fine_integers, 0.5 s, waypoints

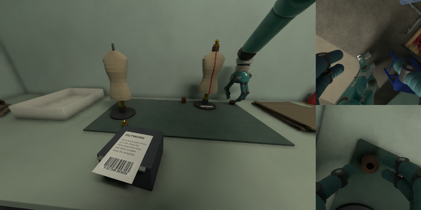R 181 -792 848, -1 0 -100, -87 49 1, 38, tips 0 -28 146, 12 27 147, -12 27 147. L 246 500 1060, -1 0 -100, 91 -42 -1, 73, tips 0 46 145, 12 -44 147, -12 -44 147. Base. Head -52 24. Camera 165 -72 1054, 57 -72 -40, -78 -62 0
18065,-79231,84838,15790,-27116,-88,3841,0,-2823,14566,1152,2740,14692,-1151,2715,14673,24556,50009,106035,-26462,-16880,125,7307,0,4582,14544,1151,-4438,14660,-1152,-4432,14680,0,0,0,-8992,4148

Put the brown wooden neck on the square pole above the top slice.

18024,-78972,82797,15774,-27106,-76,2777,0,-2323,14566,1151,2140,14692,-1151,2215,14673,24560,49957,106036,-26492,-16860,128,7273,0,4552,14543,1151,-4403,14659,-1151,-4467,14679,2,2,-1,-8988,4148
